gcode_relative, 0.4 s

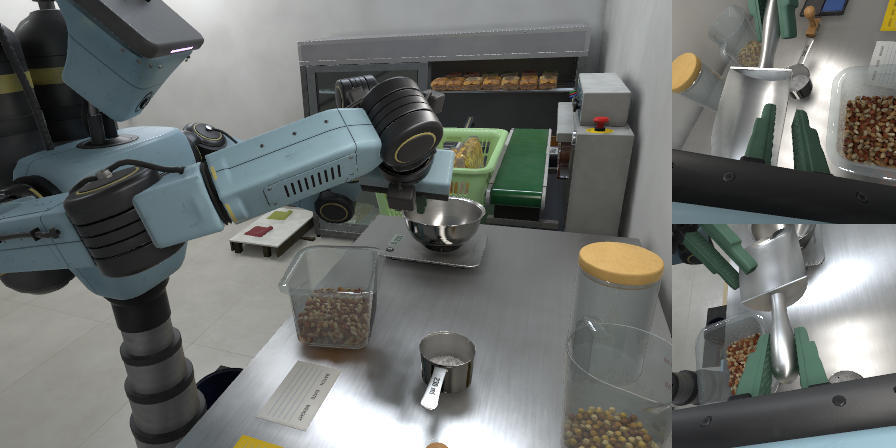R 552 24 251, -15 70 -70, 99 11 -9, 22. L 501 123 244, 52 -62 -59, -83 -21 -52, 18. Camera 726 -614 498, -38 84 -38, 92 39 -7

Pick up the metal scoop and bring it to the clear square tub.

T1 G91 G1 X0.0 Y0.0 Z0.0 A0.0 B0.0 C0.0 S0.0
T2 G91 G1 X-2.6 Y2.3 Z3.5 A0.0 B0.0 C0.0 S26.2
